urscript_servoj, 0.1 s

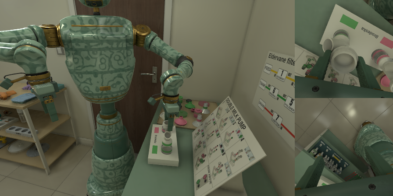R joints 87 47 -92 112 116 -101 156, 418 -199 1091, 1 3 -100, -87 -49 -3, 80. L joints 52 44 -62 95 99 -111 161, 450 260 982, -2 1 -100, -99 15 2, 49. Torso joints 465. Base. Camera 976 12 1366, -88 25 -40, 27 96 0
servoj([1.5177, 0.8263, -1.6065, 1.9464, 2.0187, -1.7628, 2.7278]) # right
rq_move(70) # right
servoj([0.9118, 0.7696, -1.0773, 1.6600, 1.7304, -1.9459, 2.8184]) # left
rq_move(141) # left
set_torso([0.465])
set_base([0.000, 0.000, 0.0000])

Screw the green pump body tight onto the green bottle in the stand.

servoj([1.5183, 0.8243, -1.6062, 1.9422, 2.0210, -1.7639, 2.7260]) # right
servoj([0.8999, 0.7621, -1.0667, 1.6421, 1.7222, -1.9491, 2.4909]) # left
rq_move(164) # left
set_base([0.000, 0.000, -0.0003])
